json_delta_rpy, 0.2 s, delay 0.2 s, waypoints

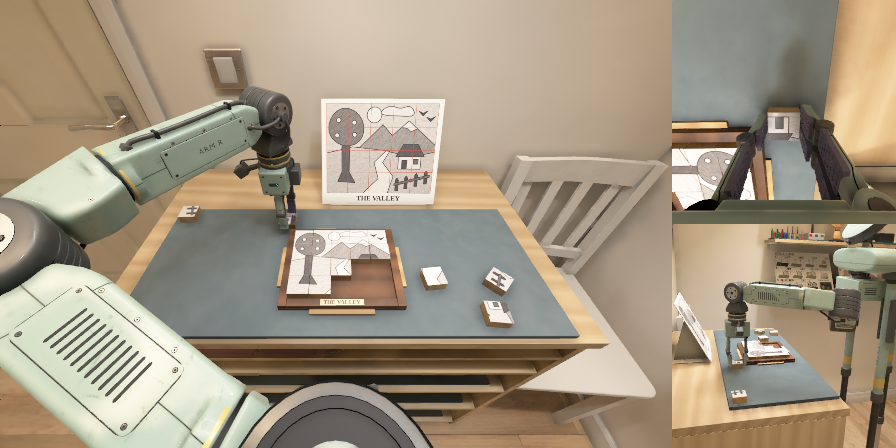R 696 120 41, 0 0 -100, 100 -2 0, 39. Base. Head 0 45. Camera 237 0 467, 71 0 -70, 0 -100 0

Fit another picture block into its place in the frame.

{"arm": {"position": {"x": -9.1, "y": -11.2, "z": 36.8}, "rotation": {"roll": 0.0, "pitch": 0.0, "yaw": 5.1}, "grip": 0.25}, "base": {"forward": -0.1, "left": -0.3, "turn_left": 0.0}, "head": {"pan": -0.8, "tilt": 1.0}}
